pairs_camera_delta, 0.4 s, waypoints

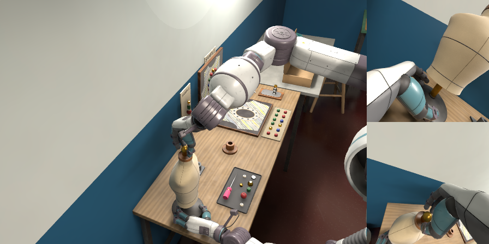R 6 97 1160, 4 79 62, -55 -50 67, 38, tips 21 28 153, 34 86 155, 8 86 154. L 30 371 1331, -25 -25 94, 97 -6 25, 80, tips 24 -9 154, 30 -108 155, 7 -111 155. Base. Camera 1919, -4 -79 -61

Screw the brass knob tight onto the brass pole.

R: position x=+0 y=+1 z=+0 rotation rx=-2.3 ry=-30.0 rz=-23.6 grip=-1 thumb thumb_x=+0 thumb_y=+0 thumb_z=+0 index index_x=-1 index_y=+0 index_z=+0 middle middle_x=+1 middle_y=+1 middle_z=+0 | L: position x=+0 y=+4 z=+2 rotation rx=-0.4 ry=+0.3 rz=-0.5 grip=-1 thumb thumb_x=-3 thumb_y=+1 thumb_z=+0 index index_x=+0 index_y=+0 index_z=+0 middle middle_x=-2 middle_y=+2 middle_z=-1 | base forward=+0 left=+0 turn_left=+0.0
